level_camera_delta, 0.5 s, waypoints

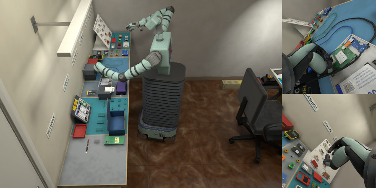R -141 1179 2370, -54 83 15, -84 -55 -1, 0, tips 15 30 90, 15 49 92, 6 37 63. L -383 1447 1913, 0 100 1, -3 1 -100, 1, tips 14 -29 86, 16 -49 88, 5 -37 61. Base. Camera 1450, 0 66 75, 100 0 0

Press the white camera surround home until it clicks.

R496500500500500500501t500500500i501501499m500500500 L500498498499500499499t502492501i502507500m500500495 B500500500
